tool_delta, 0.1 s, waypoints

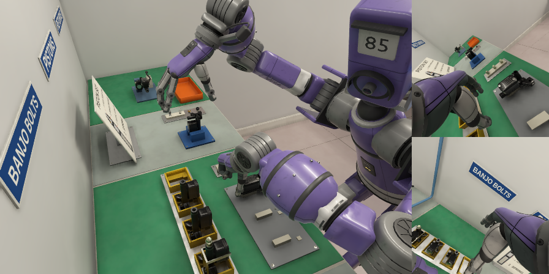R -52 309 562, 0 100 0, -93 0 -36, 96, tips 15 -12 123, 21 106 124, 4 106 125, -13 107 122. L 53 568 541, -9 100 -4, 34 0 -94, 57, tips 15 -11 125, 24 -83 125, 6 -82 126, -10 -40 66. Base. Camera 1491, -2 59 80, 100 4 0

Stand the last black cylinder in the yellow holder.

R500500500 L519485494501534499501t500500500i500499500m500500500r500500500 B500500500
